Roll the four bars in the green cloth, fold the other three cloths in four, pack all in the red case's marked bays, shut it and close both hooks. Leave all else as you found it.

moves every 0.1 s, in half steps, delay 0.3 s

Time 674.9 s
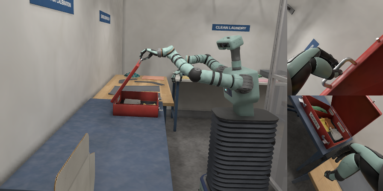C514 R571596776500600500405500469036t513515604i518564605m503564605e644552838 L499546713429571503571571497003t513468604i518452605m503452605e585563654

L531522496t500499500
L531524496
L535526497
L538528498e500524485
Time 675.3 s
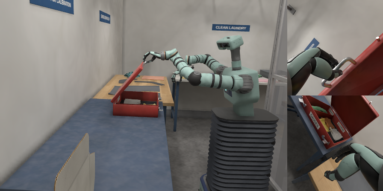C514 R571596776500600500405500469036t513515604i518564605m503564605e644552838 L505551712429570502570571498004t513469604i518452605m503452605e584569650

L536530498
L535532497
L535532497
L533532497t500497500
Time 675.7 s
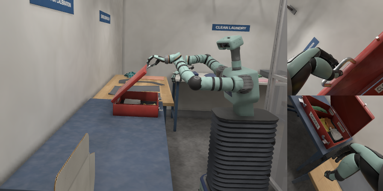C514 R571596776500600500405500469036t513515604i518564605m503564605e644553838 L512557712429570502570571498006t513470604i518452605m503452605e584575647

L533534497
L532534498t500496499
L530534499
L527536498e506526493
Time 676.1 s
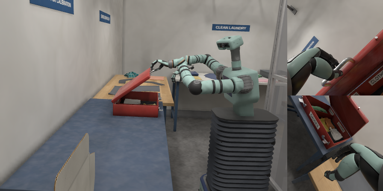C514 R571596776500600500405500469036t513515604i518564605m503564605e644553838 L519565712429570502570571497006t513471605i518452605m503452605e585582644

L527538498501500497500t501496499e507526491
L527536498e507526495
L525536499499500498500e507526495
L521536498499500498500
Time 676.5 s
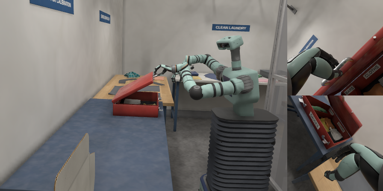C514 R571596776500600500405500469036t513515604i518564605m503564605e644553838 L525573712429570502570571498005t512470605i518452605m503452605e586589643

L521536498
L521538498500500496500t501496499
L518540497
L516540498e509520494
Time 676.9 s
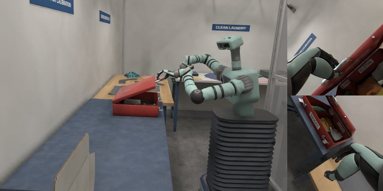C514 R571596776500600500405500469036t513515604i518564605m503564605e644553838 L530583712430571503571570498005t512470605i518452605m503452605e588596641

L516540498499500498500e509518494
L514538499499500496500e509520496
L513534499e508518499
L513530499501500497500e507516497
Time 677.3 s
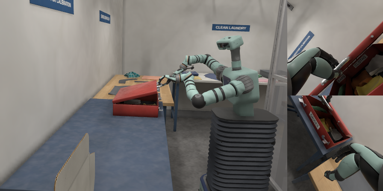C514 R571596776500600500405500469036t513515604i518564605m503564605e644553838 L534592712431573503573569498005t513469605i518452605m503452605e590602640

L510528498e507514497
L506524498e506510498
L506522498499500498500e506508498
L506522498e506508498
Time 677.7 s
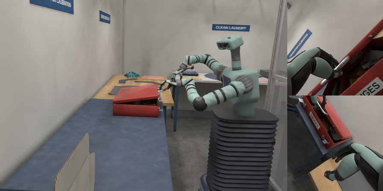C514 R571596776500600500405500469036t513515604i518564605m503564605e644553838 L536601712433574502574567497005t513469605i518452605m503452605e592606639

L506522498e506508498
L506520498e503508497
L506516498501500497500t500497498e504506499
L504514499e504506499
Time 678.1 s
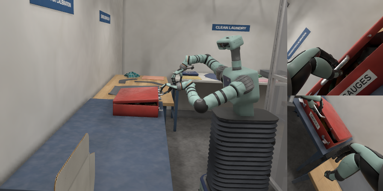C514 R571596776500600500405500469036t513515604i518564605m503564605e644552838 L537607712433575502575567497005t513469605i518452605m503452605e594609638

L504512499e502504499
L506510498e502504499
hold
hold
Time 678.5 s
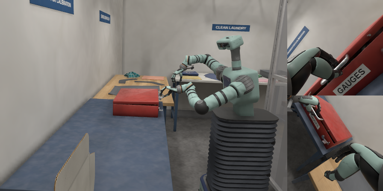C514 R571596776500600500405500469036t513515604i518564605m503564605e644552838 L537612712434575502575566497005t513469604i518452605m503452605e595611637

Lt500496500
hold
Lt500499500i500497500m500497500
L503498497t501500499
L501500497
L502502499t500505499i500494500m500494500
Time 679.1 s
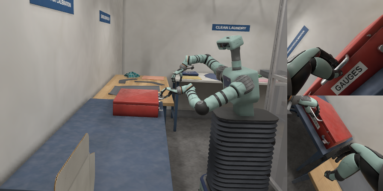C514 R571596776500600500405500469036t513515604i518564605m503564605e644552838 L538614712434575502575566497005t513470605i518452605m503452605e595611637

L504504499t500504500i500497500m500497500
L503504497t500509501i500493500m500493500
L501502497t500507501
hold
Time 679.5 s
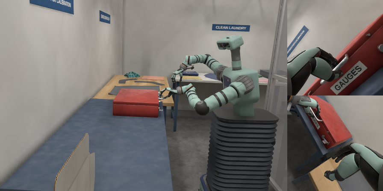C514 R571596776500600500405500469036t513515604i518564605m503564605e644552838 L538615712434575502575566497012t513472604i518447605m503447605e596612637

hold
hold
hold
hold
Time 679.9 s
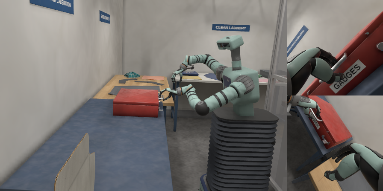C514 R571596776500600500405500469036t513515604i518564605m503564605e644552838 L538616712434575502575566497025t513480605i518442605m503441605e596612637

hold
L501498497
hold
L501498497
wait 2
R490496491500502504500 L506488500
R477496481497504510500i500499500 L512478497
R468496474496506512500t500501500 L516472498
R463496472495508515500t500499500 L518470497
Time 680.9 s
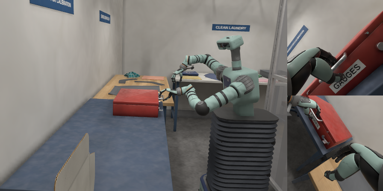C514 R571596776500600500405500470036t513515604i518564605m503564605e644552838 L538616712434575502575566497026t513480605i518442605m503441605e596612637

R460496469496508517500t500501500 L518468497e496496506
R461496468497508519500t500500501 L521470498e496496506
R466498468495510519500t500501500m500499500 L521474498e499500507
R470498469495510519500i500499500 L518482497e501502504
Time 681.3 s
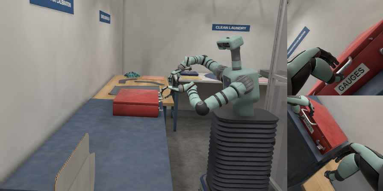C514 R564596772492600498404491474036t513515604i518563605m503564605e637555837 L540611711435576502575566497026t513480605i518442605m503441605e596613638

R477502468496510523500 L519492493500500504500e505506496
R483508468497510525500t500501500 L520500486500498506500t500501500i500499500m500499500e507508486
R487518467497512525500 L520504475500498511500
R487524467496512527500 L519508467500498515500t500502500i500498500m500499500
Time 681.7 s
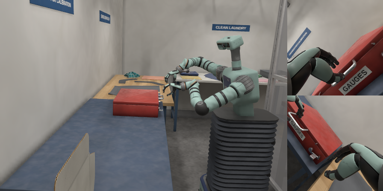C514 R554596764476597495405476482034t513516604i518562605m503563605e629558834 L545606711434575502575566497026t513480605i518442605m503441605e596613639

R489528468497512529500m500499500 L519510460501498519500
R491530471499512530500 L515512457502498521500m500499500
R495530476499512530500 L513512456499500520500
R497528482499510530500 L510512460499500520500e515490451
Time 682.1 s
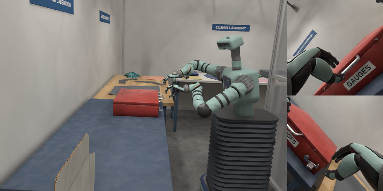C514 R550601758457590496410457491033t513517604i518562605m503562605e621565831 L548608706427569502569573498028t513481605i518440605m503440605e598615633

R500526489499508530500 L506512461500498517500e513490458
R501524493499506529500 L502512462500498517500t500501500e515492462
R502522495501506530500 L498514464501498519500e516492464
R503522497501506530500 L498514462501498519500
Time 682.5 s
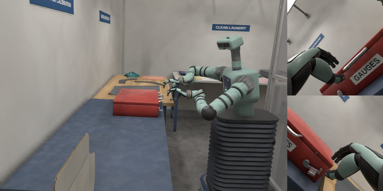C514 R548607753438578499422438499033t513517605i518562605m503562605e614578826 L550610696418557502557582499029t513482605i518440605m503440605e602615622

R503522497501506530500 L497516460499498518500
R502522495502504532500e497546482 L496518458499498520500i500499500m500499500
R502522495502504532500e497542482 L494518459501498519500
R503522497502504532500e499544481 L493516460501498519500
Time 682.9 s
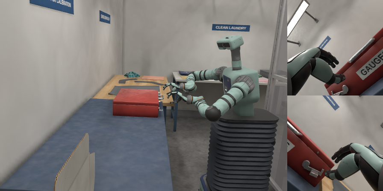C514 R548612752422563502437422502033t513517605i518562605m503562605e613590824 L549614688411545501545589500030t513482604i518440605m503440605e606613614

R503520497502504532500e501542480 L493516462499498520500
R501518497503504529500e500538478 L493516462499498518500
R502516499502504527500e500534478 L494516464500498517500
R504516499501504525500e500532478 L495516465500498517500
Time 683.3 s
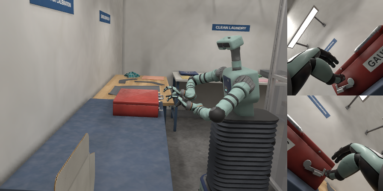C514 R547617752410543505457410502033t513517605i518562605m503562605e613600820 L547618679405531500531595500031t513482604i518439605m503439605e610613608

R503516497503504523500 L494514470500498515500
R501514497502502521500 L495510472499498513500
R502512499501502519500 L497508475500498511500
R502510499501502514500 L498508479499498509500
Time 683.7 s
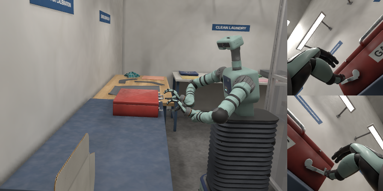C514 R547621751403524509476403502033t513517605i518562605m503562605e614608816 L546621671402519498519598500031t513482605i518439605m503439605e614613604

R502504499501502508500
L501498497
L503498501501500502500
L503498501
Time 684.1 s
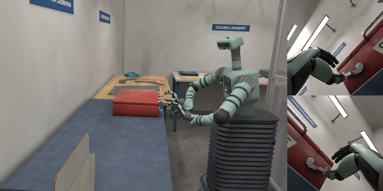C514 R547623751401511511489401501033t513517605i518562605m503562605e614614812 L545623666401511497511599500031t513482605i518439605m503439605e616614603

R501496502
hold
hold
L500496500
L501496502
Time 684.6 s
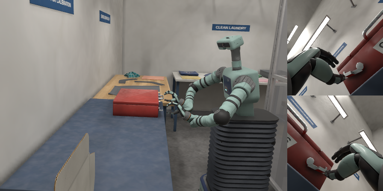C514 R547623751401511511489401501033t513517605i518562605m503562605e614614812 L545624666401510497510599500031t513482604i518439605m503439605e616615603

hold
hold
hold
R496498501 L496498500
R488498503 L488498498
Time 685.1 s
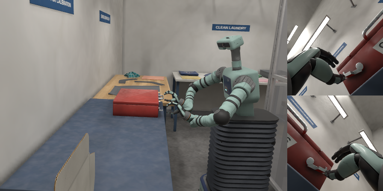C514 R547623751401511511489401501033t513517605i518562605m503562605e614614812 L544623667401510497510599500031t513482605i518439605m503439605e616615603

R483498500 L482498499e486494508
R480498499 L478500500e485494510
R478498500 L477500501e487498512
R479500502 L478498500e487498512
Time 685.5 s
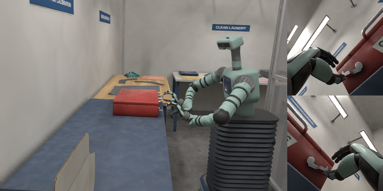C514 R545623751401511511489401501033t513517605i518562605m503562605e614614812 L542624666401510497510599500031t513482605i518439605m503439605e615615604

R481500501 L480500499
R483498500 L483500500
R487498499 L487498501
R492498501 L493498499
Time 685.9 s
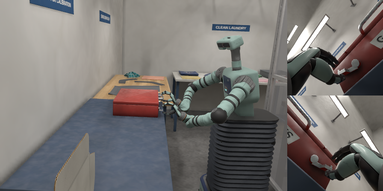C514 R540624751401511511489401501033t513517605i518562605m503562605e612613810 L537624666401510497510600500031t513482605i518439605m503439605e613614606

R498494501 L497496499
R501492502 L502492499
R503490503 L502490499
R503490503 L501488497
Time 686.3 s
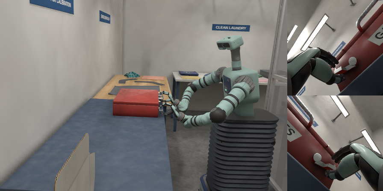C514 R537624751401511511489401501033t513517605i518562605m503562605e611613809 L534625666401510497510599500031t513482605i518439605m503439605e611614607

R501488502e494490500 L501488497
R501486502e494488500 L504488499
R503484501 L504486499
R503484501t500502500 L502484499
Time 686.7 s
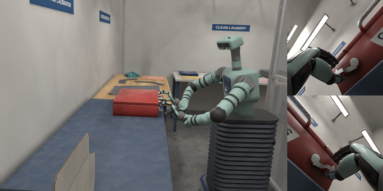C514 R537623752401511511489401501033t513516605i518562605m503562605e611612810 L534623666401510497510599500031t513483605i518439605m503439605e611613606

R503486501 L503484501
R502486499 L503484501
R502484499 L503486501
R504484499t500502500 L503486501
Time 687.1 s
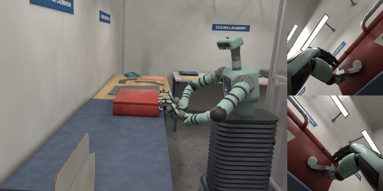C514 R537620752401511511489401501033t513516605i518562605m503562605e610610810 L534621666401510497510599500032t513484605i518439605m503439605e611611605

R503486497 L501484502
R502486495 L501484504
R502486495t500502499 L502484506
R502486495 L502486506
